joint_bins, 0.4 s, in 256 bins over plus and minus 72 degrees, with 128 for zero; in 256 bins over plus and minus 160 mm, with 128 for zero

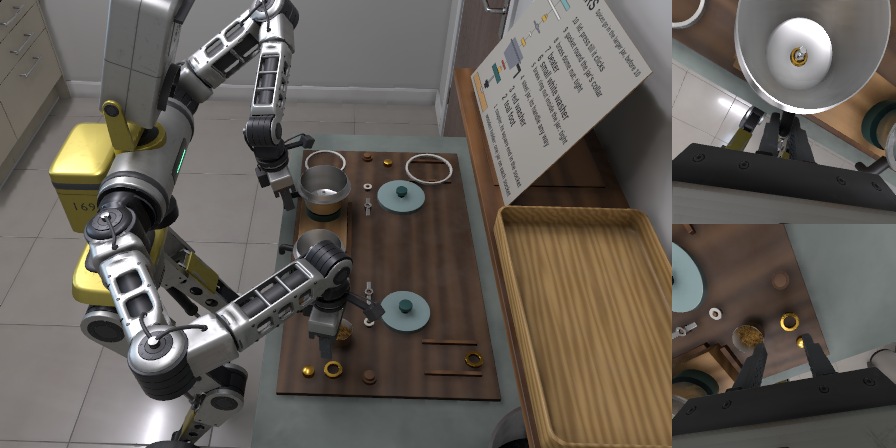R joints 98 64 -92 106 -86 94 -127, 427 -305 944, 1 0 -100, -20 -98 0, 50. L joints 127 22 -115 130 -79 67 -61, 315 69 943, 18 6 -98, 33 -95 0, 14. Torso joints 357. Base. Camera 453 -953 1880, -2 71 -70, 100 3 1

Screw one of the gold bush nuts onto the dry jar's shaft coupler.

121 129 125 123 124 121 123 115 128 128 128 128 128 128 128 0 128 128 128 128
